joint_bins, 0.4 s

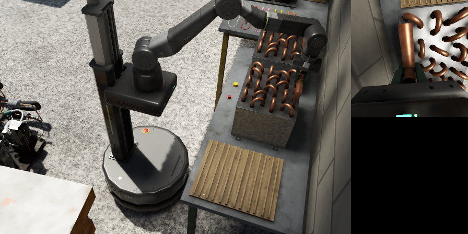R joints -14 59 38 0 83 -76, 750 104 291, 0 0 -100, -100 1 0, 27. Torso joints 492. Base. Camera 601 -1128 1254, -23 64 -73, 94 33 0

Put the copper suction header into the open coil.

128 129 129 128 126 128 1 128 128 128 128
